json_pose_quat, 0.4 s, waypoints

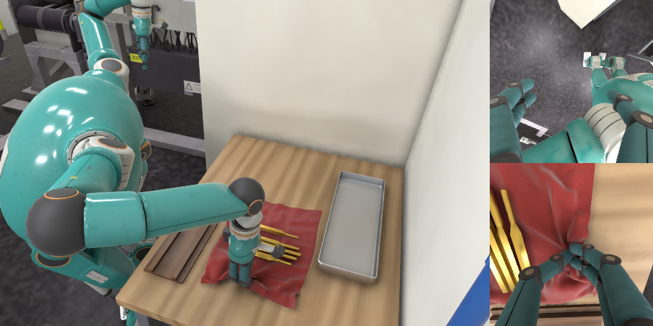R 344 -474 898, 0 0 -100, -59 -81 0, 0, tips 0 -7 146, 12 5 147, -12 4 147. L 197 328 1101, -10 -1 -99, -1 -100 1, 106, tips 0 62 145, 12 -61 146, -12 -61 146. Base. Camera 209 -950 1583, 21 77 -60, 97 -26 1
{"right": {"position": [0.344, -0.474, 0.898], "rotation": [0.001, 0.951, -0.309, 0.001], "gripper": 0.000, "thumb": [0.000, -0.007, 0.146], "index": [0.012, 0.005, 0.147], "middle": [-0.012, 0.004, 0.147]}, "left": {"position": [0.197, 0.328, 1.101], "rotation": [0.005, 0.999, -0.004, -0.050], "gripper": 0.106, "thumb": [0.000, 0.062, 0.145], "index": [0.012, -0.061, 0.146], "middle": [-0.012, -0.061, 0.146]}, "base": [0.000, 0.000, 0.000]}

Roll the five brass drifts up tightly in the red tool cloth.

{"right": {"position": [0.337, -0.480, 0.905], "rotation": [0.000, 0.951, -0.308, 0.000], "thumb": [0.000, 0.020, 0.130], "index": [0.012, -0.014, 0.136], "middle": [-0.012, -0.014, 0.137]}, "left": {"position": [0.197, 0.327, 1.101], "gripper": 0.107, "thumb": [0.000, 0.063, 0.145], "index": [0.012, -0.061, 0.147]}}
